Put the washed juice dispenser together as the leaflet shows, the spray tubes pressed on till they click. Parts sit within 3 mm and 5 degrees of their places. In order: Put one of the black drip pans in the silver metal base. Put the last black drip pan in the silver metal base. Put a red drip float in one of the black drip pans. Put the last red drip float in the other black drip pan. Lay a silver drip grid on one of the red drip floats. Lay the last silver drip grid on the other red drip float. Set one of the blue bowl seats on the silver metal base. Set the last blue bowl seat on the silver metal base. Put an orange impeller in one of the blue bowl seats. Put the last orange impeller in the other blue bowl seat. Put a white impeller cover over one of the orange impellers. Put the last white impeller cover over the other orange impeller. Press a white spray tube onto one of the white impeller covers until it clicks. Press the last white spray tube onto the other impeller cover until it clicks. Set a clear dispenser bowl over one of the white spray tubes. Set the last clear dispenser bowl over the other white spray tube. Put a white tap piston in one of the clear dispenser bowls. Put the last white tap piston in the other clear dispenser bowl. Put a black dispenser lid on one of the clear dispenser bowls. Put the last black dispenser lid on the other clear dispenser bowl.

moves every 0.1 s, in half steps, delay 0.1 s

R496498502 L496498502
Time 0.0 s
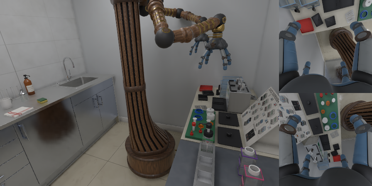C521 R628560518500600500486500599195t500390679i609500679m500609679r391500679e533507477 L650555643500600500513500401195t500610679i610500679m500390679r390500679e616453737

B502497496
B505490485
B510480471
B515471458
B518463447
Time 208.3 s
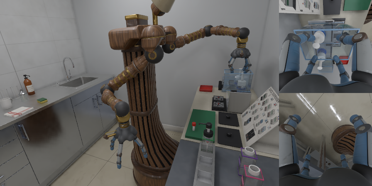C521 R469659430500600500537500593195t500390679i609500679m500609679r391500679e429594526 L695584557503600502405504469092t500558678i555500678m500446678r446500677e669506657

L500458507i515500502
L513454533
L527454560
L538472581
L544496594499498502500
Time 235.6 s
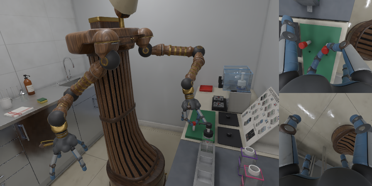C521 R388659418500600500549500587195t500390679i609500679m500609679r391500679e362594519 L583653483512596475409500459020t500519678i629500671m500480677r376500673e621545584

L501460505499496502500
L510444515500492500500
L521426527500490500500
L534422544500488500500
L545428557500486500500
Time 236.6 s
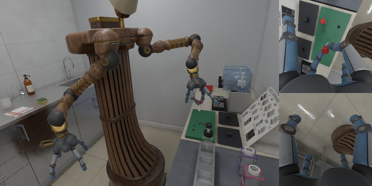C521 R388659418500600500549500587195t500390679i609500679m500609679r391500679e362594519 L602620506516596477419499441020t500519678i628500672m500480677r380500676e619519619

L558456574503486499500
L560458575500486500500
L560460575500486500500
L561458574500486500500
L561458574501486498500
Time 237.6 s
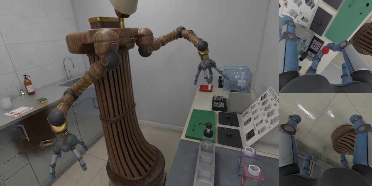C521 R388659419500600500549500587195t500390679i609500679m500609679r391500679e362595519 L636596547521596483438500422020t500519678i628500672m499480677r380500676e598502659

L558458574500486500500
L559458573500486500500
L559458573501486498500
L559458573501486498500
L559458573500486500500
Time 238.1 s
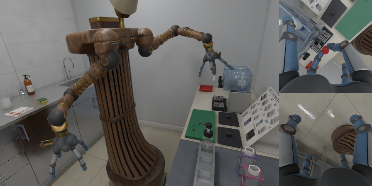C521 R388659419500600500549500587195t500390679i609500679m500609679r391500679e362594519 L652586566523596485448500415020t500519678i628500672m499480677r380500676e590498667

L559460573502486501500i501500499m502520488r500500499
L560462575503486499500
L561468574501486498500
L562478576501484498500r504500501
L561502574501486498500
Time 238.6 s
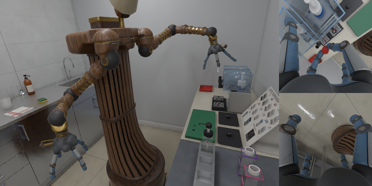C521 R388659419500600500549500587195t500390679i609500679m500609679r391500679e362594519 L671575589525596489461500408020t500519678i624500674m501480677r380500675e583497673

L555526568501486498500
L537548548501486498500m500520489
L520560526501490498500
L507550509501494498500
L500534500501496498500
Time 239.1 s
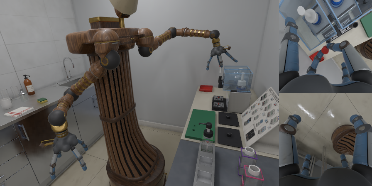C521 R388659419500600500549500587195t500390679i609500679m500609679r391500679e362595519 L683586603525596492472499404020t500519678i624500674m500480677r384500676e585505674

L497520498
L497510498501498498500
hold
hold
hold
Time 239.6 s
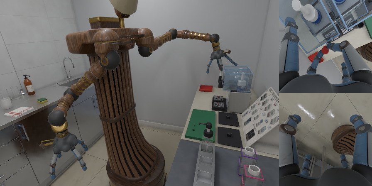C521 R388659419500600500549500587195t500390679i609500679m500609679r391500679e362594519 L683590603527596493474500403020t500519678i624500674m500480677r384500676e586506674

hold
hold
L496496495
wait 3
L497504498502500501500
L498512496
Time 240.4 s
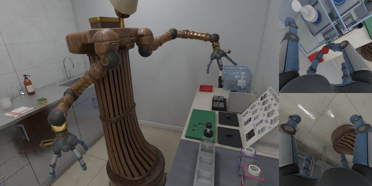C521 R388659419500600500549500587195t500390679i609500679m500609679r391500679e362594519 L683590603526596493474500403020t500519678i624500674m500480677r384500676e586506674

L499520497501500503500
L498524499m499520489
L498530499
L498534499
L497538498
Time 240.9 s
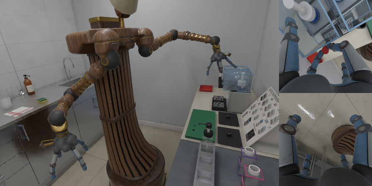C521 R388659419500600500549500587195t500390679i609500679m500609679r391500679e362594519 L683597602525597494474501403020t500519678i624500674m500480677r384500676e588509673

L497536498
L497528498
L497518498
L496508500
hold
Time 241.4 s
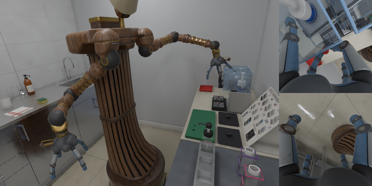C521 R388659419500600500549500587195t500390679i609500679m500609679r391500679e362594519 L683606602525597494474501403020t500519678i624500674m500480677r384500676e589514673

hold
L498498499
Lt500489494i504500498m500515492
Lt500496498i501500499m500505497
Lt500501500i499500500m500499500
Lt500501500i499500501m500499500
